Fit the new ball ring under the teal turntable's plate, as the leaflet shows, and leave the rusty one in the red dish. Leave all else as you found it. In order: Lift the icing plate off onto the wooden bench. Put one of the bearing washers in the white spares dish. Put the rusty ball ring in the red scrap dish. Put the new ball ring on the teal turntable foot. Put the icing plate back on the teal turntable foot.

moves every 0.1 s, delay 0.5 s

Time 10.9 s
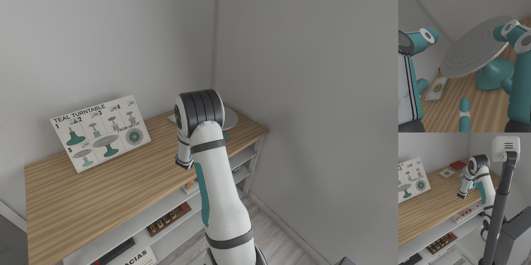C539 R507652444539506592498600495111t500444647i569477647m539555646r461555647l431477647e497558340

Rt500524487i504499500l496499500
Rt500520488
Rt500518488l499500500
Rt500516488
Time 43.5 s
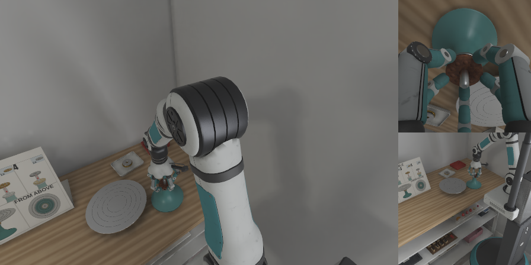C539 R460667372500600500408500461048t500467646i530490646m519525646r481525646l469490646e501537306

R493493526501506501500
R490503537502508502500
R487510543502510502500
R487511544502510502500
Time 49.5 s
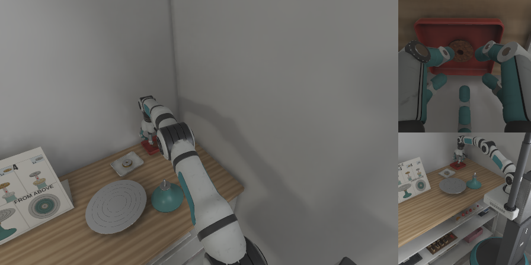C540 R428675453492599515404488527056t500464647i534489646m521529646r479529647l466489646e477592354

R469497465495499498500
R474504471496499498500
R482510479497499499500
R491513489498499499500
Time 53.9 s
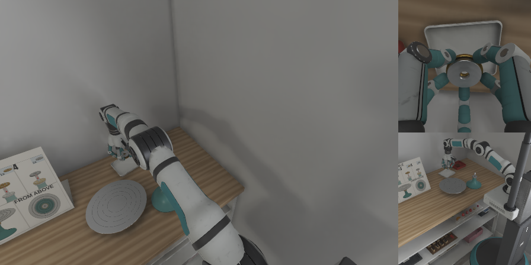C540 R403673419499600500403499523048t500467646i531490645m519525646r481525646l470490645e467581341

R540485468
R540484468
R540484468
R540485468
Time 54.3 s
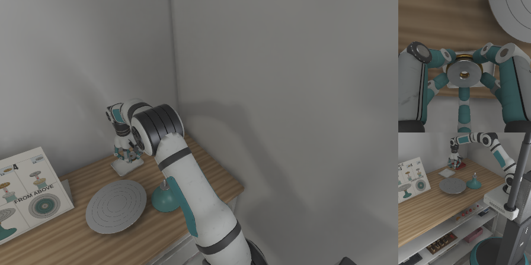C539 R419666407499600500403499523048t500467646i531490645m519525646r481525646l470490645e478559331

R540485468
R539485469
R537486470
R531494475i489502496r508492496l510503496
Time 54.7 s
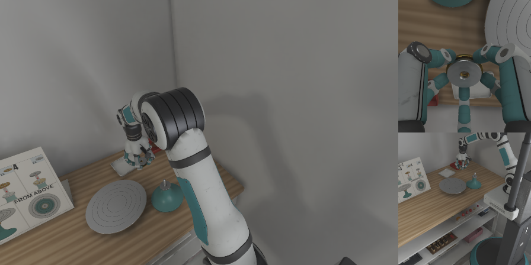C539 R436660393499600500403499523048t500467646i531490645m519525646r481525646l470490645e490545318

R524503481
R514509490
R506510496
R502506499
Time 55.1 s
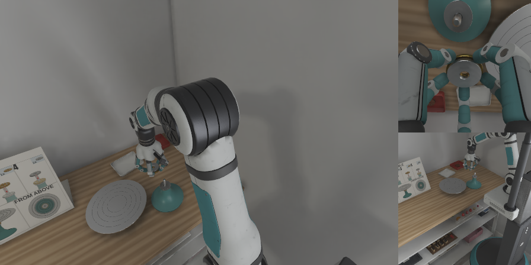C539 R452654379499600501403499523048t500467646i531490645m519525646r481525646l470490645e501536304

hold
R501499500
hold
hold
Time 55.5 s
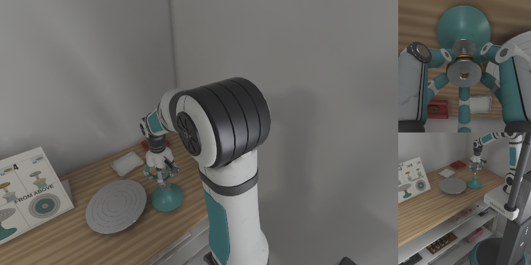C539 R460655372499600500403499523048t500467646i530489645m519525646r481525646l470490645e504535301

hold
R501502499
R501505499
R501507500
R501508500
R501509500
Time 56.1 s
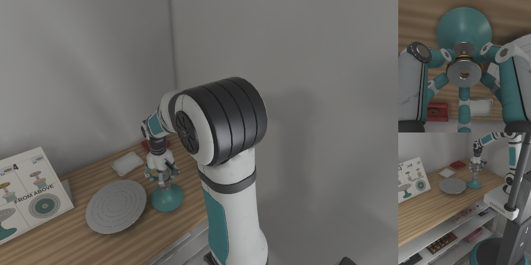C539 R460657372500600500403500523048t500467646i530489645m519525646r481525646l470490645e504535301

R501509499
R501509499
R501509499
R501512499
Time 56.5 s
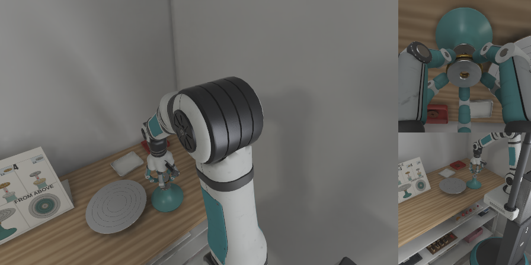C539 R460660372500600500403500523048t500467646i530489645m519525646r481525646l470490645e502536303

R501513499
R501511500
R501506499
R501502499
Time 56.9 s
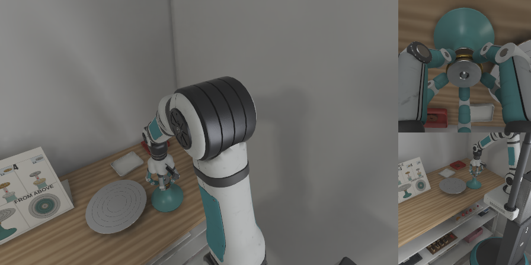C539 R460665372500600500403500523048t500467646i530489645m519525646r481525646l470490645e501537306

hold
hold
R501500499t500505498i494502498m496496498r504496498l505501498
Rt500501500i499500500m500499500r500499500l501500500
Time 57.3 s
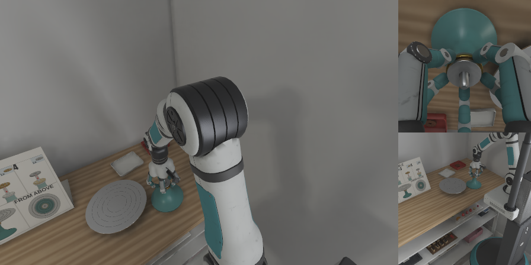C539 R460670372500600500403500523048t500467646i530489645m519525646r481525646l470490645e499538308

Rt500499500i501500500m500501500r500501500l499500500
R501499500m500501500r500501500
Rt500499500i501500500m501501500r500501500l499500500
R501498500t500499500i501499500
R501495499t500495500i505498500m503504500r497504500l495498500
R501491499t500491500i509497500m505508500r495508500l491497500
R501484499t500489500i512497500m507510500r493510500l488496500
R501478500t500489500i512497501m507511500r493511500l488496501
R501474500t500489500i512497501m507510500r493510500l488496501
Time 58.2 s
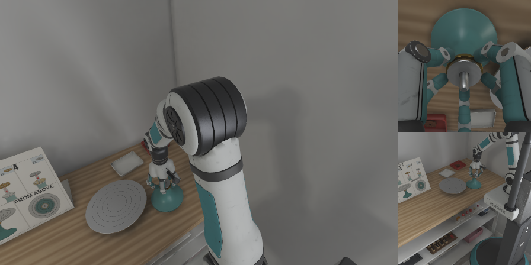C539 R460670372500600500403500523052t500465646i532489646m520527646r480527646l468489646e499538309

R502474500t500489500i512496500m507510500r493510500l488496500
R502473500t500489500i512496500m507510500r493510500l488496500
R501473500t500489500i512496500m507510500r493510500l488497500
R501479499t500490500i510497500m507509500r493509500l490497500
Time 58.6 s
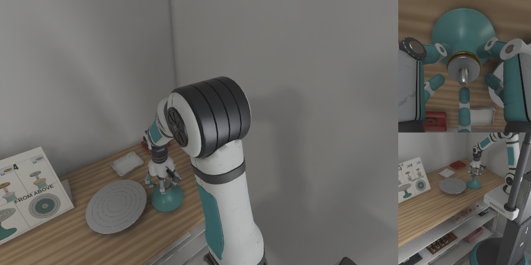C539 R460667372499600500403500523068t500457647i540486646m525533646r476533646l460487646e501537306

R501487500
R501494500
hold
Rm500501500
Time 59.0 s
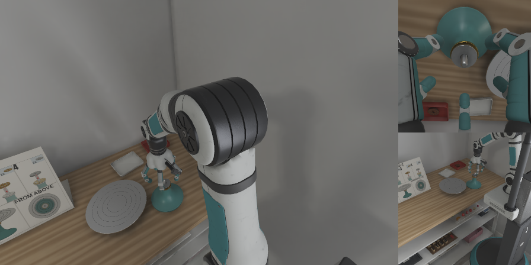C539 R460654372499600500403499523100t500441647i556482647m534547646r466547647l444482647e505535299

hold
hold
hold
hold
